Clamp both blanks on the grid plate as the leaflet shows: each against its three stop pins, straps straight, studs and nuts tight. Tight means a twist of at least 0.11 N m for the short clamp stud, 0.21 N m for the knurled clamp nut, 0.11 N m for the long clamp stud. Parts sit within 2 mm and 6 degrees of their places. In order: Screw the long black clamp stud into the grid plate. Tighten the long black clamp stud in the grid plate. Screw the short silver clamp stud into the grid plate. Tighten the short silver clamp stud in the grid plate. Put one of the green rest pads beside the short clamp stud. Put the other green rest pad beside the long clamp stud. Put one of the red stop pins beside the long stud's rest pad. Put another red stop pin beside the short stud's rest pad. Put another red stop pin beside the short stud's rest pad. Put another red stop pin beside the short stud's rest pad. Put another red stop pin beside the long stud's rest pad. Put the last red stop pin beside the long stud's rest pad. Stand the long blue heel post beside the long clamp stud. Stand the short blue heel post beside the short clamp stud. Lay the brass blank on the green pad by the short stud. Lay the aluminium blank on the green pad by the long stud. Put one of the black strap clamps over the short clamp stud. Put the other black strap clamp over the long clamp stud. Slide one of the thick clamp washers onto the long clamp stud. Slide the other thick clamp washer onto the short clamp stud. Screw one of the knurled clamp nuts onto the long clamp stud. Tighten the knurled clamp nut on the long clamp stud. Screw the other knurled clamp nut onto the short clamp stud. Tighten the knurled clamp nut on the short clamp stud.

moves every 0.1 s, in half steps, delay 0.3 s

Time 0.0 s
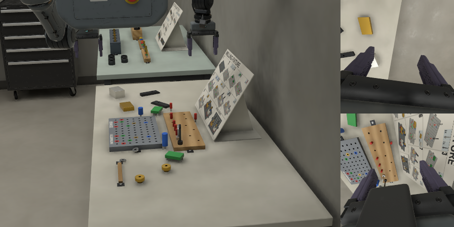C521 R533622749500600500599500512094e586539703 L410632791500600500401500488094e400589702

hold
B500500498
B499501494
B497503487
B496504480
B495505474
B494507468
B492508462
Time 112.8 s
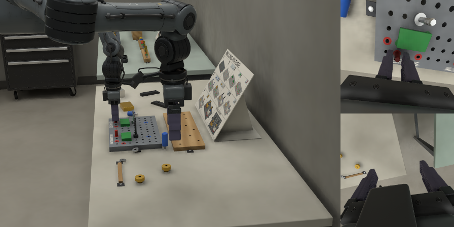C521 R501622549500600500504500400094e451539499 L441685740500600500512500401021e412554777

L581496558500440500500
L580498560499438502500
L580500560499436502500
L581500558500436500500
L581500558502438501500
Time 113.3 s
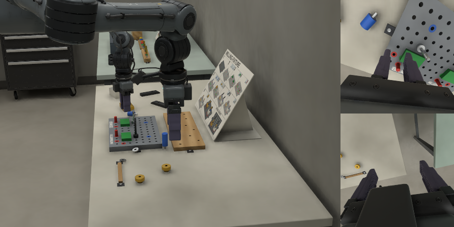C521 R501622549500600500504500400094e451539499 L458680753500600500555500416031e415552777

L580500560502440501500
L580500560500438500500
L580500560500438500500
L582500561503438499500
L578500556503440499500
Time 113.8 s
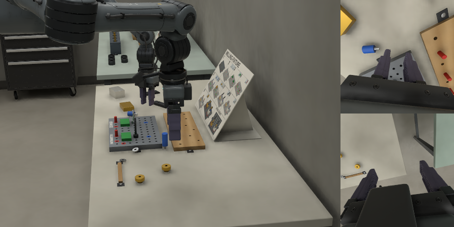C521 R501622549500600500504500400094e451539499 L478680768500600499590500457031e425560772

L560506544502454501500
L540510531502470501500
L518514517500486500500
L504514508
L499508502503500499500
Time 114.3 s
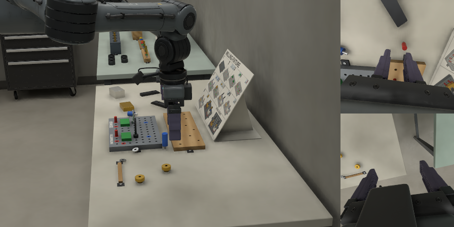C521 R501622549500600500504500400094e451539499 L498681782500600499600500508030e443569760

hold
hold
L502500501500500500500
hold
L500500500
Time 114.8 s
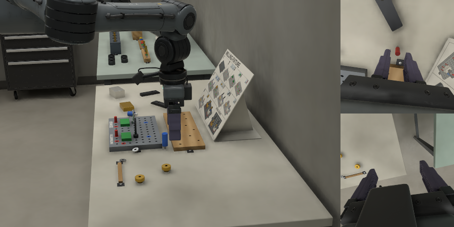C521 R501622549500600500504500400094e451539499 L499683784500600500599500512030e444570759

L498502499
L500514500
L500526500
L501530498
L500524500
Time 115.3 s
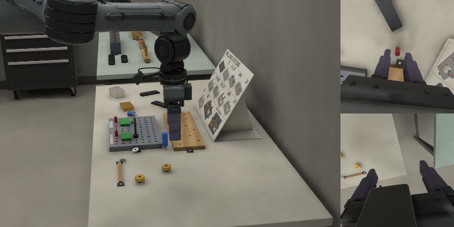C521 R501622549500600500504500400094e451539499 L499683784500600500599500512030e446571757

L502514501
L502504501
hold
L499500502500500500470
L500500500
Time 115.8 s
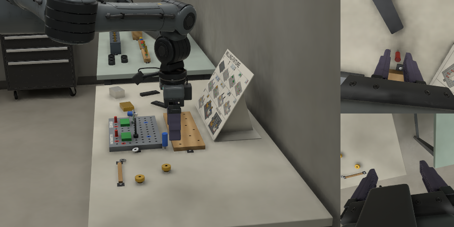C521 R501622549500600500504500400094e451539499 L499689784500600500599500512030e450574751

hold
hold
hold
hold
hold
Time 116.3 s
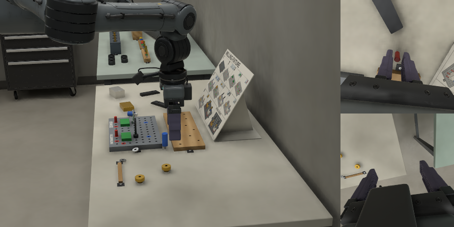C521 R501622549500600500504500400094e451539499 L499689784500600500599500512011e450574751

hold
L490482493
L477464485
L451468473
L431482452
L419490442
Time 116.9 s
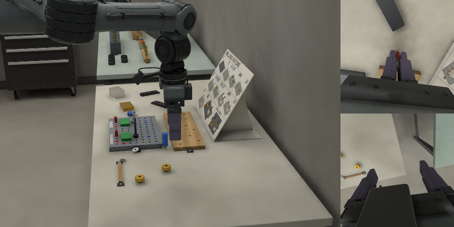C521 R501622549500600500504500400094e451539499 L497685782500600501599500512010e442571759

L416492442
L417492441
L417492441
L416492442
L416492442
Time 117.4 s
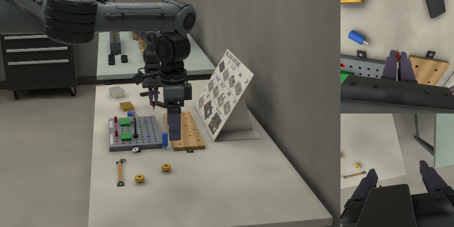C521 R501622549500600500504500400094e451539499 L473681766500600500599500512010e420562772

L416494442
L418494443
L434500454
L456510469
L479516484
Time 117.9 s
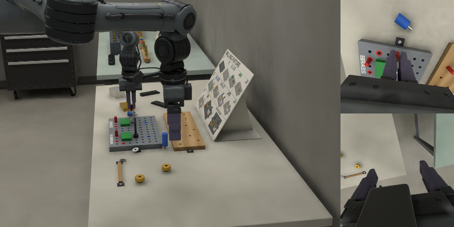C521 R501622549500600500504500400094e451539499 L452680751500600500599500512010e410553777

L493514496
L497508501
L500504500
hold
hold
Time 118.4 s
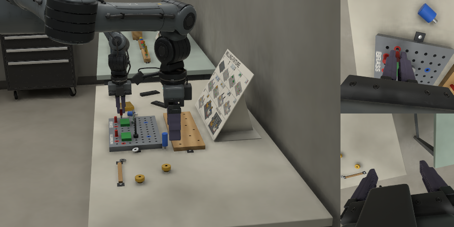C521 R501622549500600500504500400094e451539499 L446683747500600500599500512010e409554777

hold
L500502500
L501506503
L501510503
L500512500
L498510499
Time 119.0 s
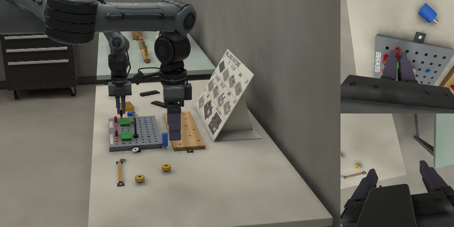C521 R501622549500600500504500400094e451539499 L446683747500600500599500512010e409555777

L500510500
L500510500
L500510500
L500510500
L500510500
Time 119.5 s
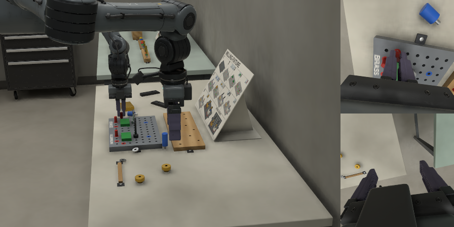C521 R501622549500600500504500400094e451539499 L446686747500600500599500512010e409557776

L500506500
L500506500
hold
hold
L500500500
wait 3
